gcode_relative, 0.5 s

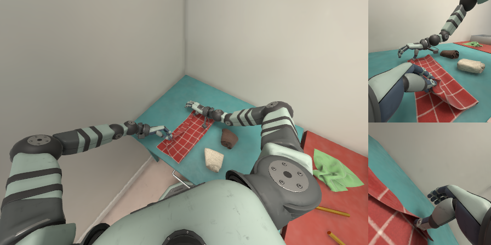R 575 -232 838, 50 32 -81, 67 45 59, 60, tips 12 3 105, 18 76 105, 3 76 105, -11 76 102. L 407 -39 876, -64 -41 -65, -50 87 -5, 0, tips 15 -42 104, 17 -54 105, 3 -43 107, -10 -43 102. Base. Head -20 58. Camera 120 -25 1490, 50 -18 -85, -34 -94 0

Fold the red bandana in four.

T1 G91 G1 X11.6 Y-16.4 Z0.5 A0.0 B0.0 C0.0 S60.1
T2 G91 G1 X0.0 Y0.0 Z0.0 A0.0 B0.0 C0.0 S0.2
